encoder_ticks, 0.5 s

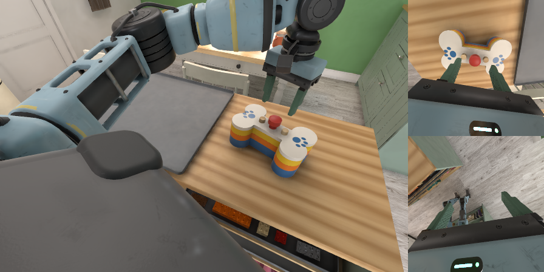R joints 17 132 13 119 129 -73 31, 384 -360 230, 1 0 -100, 0 -100 0, 110. L joints 122 34 -84 83 95 -102 -133, 561 202 183, 0 0 -100, 5 100 0, 65. Torso joints 431. Base. Head 46 46. Camera 157 57 463, 49 50 -72, 72 -70 0
2241,3551,2193,3406,3514,1218,2400,110,3431,2434,1097,2994,3131,891,538,65,431,0,0,2048,2568,2570

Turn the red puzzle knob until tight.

2236,3551,2192,3406,3512,1221,2401,110,3467,2516,1117,3165,3198,863,640,82,433,0,0,2048,2568,2570
